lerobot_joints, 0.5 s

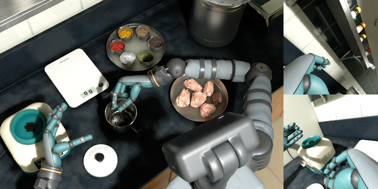R joints 76 52 -80 107 112 -30 32, 442 6 1008, -30 78 -55, 92 39 5, 3, tips 15 38 124, 24 55 126, 7 55 125, -10 42 58, -22 41 52. L joints 8 21 23 118 102 -59 35, 424 161 1110, 8 -99 14, -97 -11 -23, 96, tips 15 12 123, 21 -106 124, 4 -106 125, -13 -107 122, -28 -104 102. Torso joints 692. Camera -75 298 2132, 39 -29 -87, -58 -81 1
{"right_j1.pos": 76.5, "right_j2.pos": 52.3, "right_j3.pos": -79.7, "right_j4.pos": 106.6, "right_j5.pos": 112.2, "right_j6.pos": -30.4, "right_j7.pos": 32.0, "right_grip.pos": 3, "right_thumb_x.pos": 14.9, "right_thumb_y.pos": 37.7, "right_thumb_z.pos": 124.5, "right_index_x.pos": 23.8, "right_index_y.pos": 55.3, "right_index_z.pos": 125.9, "right_middle_x.pos": 6.5, "right_middle_y.pos": 55.4, "right_middle_z.pos": 124.9, "right_ring_x.pos": -10.2, "right_ring_y.pos": 42.5, "right_ring_z.pos": 57.6, "right_little_x.pos": -21.6, "right_little_y.pos": 41.0, "right_little_z.pos": 52.3, "left_j1.pos": 8.0, "left_j2.pos": 21.0, "left_j3.pos": 23.4, "left_j4.pos": 118.1, "left_j5.pos": 102.4, "left_j6.pos": -58.7, "left_j7.pos": 34.8, "left_grip.pos": 100, "left_thumb_x.pos": 15.0, "left_thumb_y.pos": 12.0, "left_thumb_z.pos": 123.1, "left_index_x.pos": 21.1, "left_index_y.pos": -105.6, "left_index_z.pos": 124.2, "left_middle_x.pos": 4.0, "left_middle_y.pos": -106.2, "left_middle_z.pos": 125.3, "left_ring_x.pos": -12.6, "left_ring_y.pos": -106.9, "left_ring_z.pos": 121.5, "left_little_x.pos": -28.1, "left_little_y.pos": -104.4, "left_little_z.pos": 102.2, "t1.pos": 692.0}

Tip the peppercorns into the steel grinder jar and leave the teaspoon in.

{"right_j1.pos": 62.7, "right_j2.pos": 51.5, "right_j3.pos": -68.5, "right_j4.pos": 99.9, "right_j5.pos": 130.3, "right_j6.pos": -33.5, "right_j7.pos": 15.4, "right_grip.pos": 0, "right_thumb_x.pos": 15.8, "right_thumb_y.pos": 44.1, "right_thumb_z.pos": 122.7, "right_index_x.pos": 23.2, "right_index_y.pos": 52.0, "right_index_z.pos": 124.8, "right_middle_x.pos": 6.2, "right_middle_y.pos": 52.0, "right_middle_z.pos": 123.4, "right_ring_x.pos": -10.5, "right_ring_y.pos": 41.9, "right_ring_z.pos": 57.3, "right_little_x.pos": -21.2, "right_little_y.pos": 41.0, "right_little_z.pos": 52.2, "left_j1.pos": 8.0, "left_j2.pos": 21.0, "left_j3.pos": 23.4, "left_j4.pos": 118.1, "left_j5.pos": 102.4, "left_j6.pos": -58.7, "left_j7.pos": 34.8, "left_grip.pos": 100, "left_thumb_x.pos": 15.0, "left_thumb_y.pos": 12.0, "left_thumb_z.pos": 123.1, "left_index_x.pos": 21.1, "left_index_y.pos": -105.6, "left_index_z.pos": 124.2, "left_middle_x.pos": 4.0, "left_middle_y.pos": -106.2, "left_middle_z.pos": 125.3, "left_ring_x.pos": -12.6, "left_ring_y.pos": -106.9, "left_ring_z.pos": 121.5, "left_little_x.pos": -28.1, "left_little_y.pos": -104.4, "left_little_z.pos": 102.2, "t1.pos": 692.1}
